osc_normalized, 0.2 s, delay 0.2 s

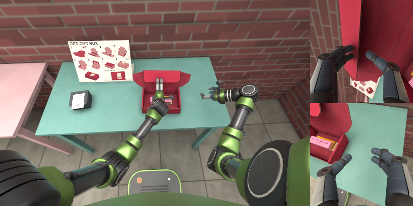R 579 -336 185, 65 27 -71, 38 -93 0, 47, tips 0 -32 146, 12 32 147, -12 32 147. L 666 -54 181, 100 -5 -2, -2 0 -100, 28, tips 0 19 145, 12 -26 146, -12 -27 147. Base. Camera 99 -4 906, 50 -2 -86, -4 -100 0

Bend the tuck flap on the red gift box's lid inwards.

[0.002, -0.001, -0.001, 0.000, 0.000, 0.000, 0.26, 0.000, 0.000, 0.000, 0.000, 0.000, 0.000, 0.000, 0.000, 0.000, -0.197, 0.033, 0.006, -0.012, 0.023, 0.003, 0.41, 0.000, 0.000, 0.000, 0.000, 0.003, 0.008, 0.000, 0.000, 0.000, 0.000, 0.000, 0.000]
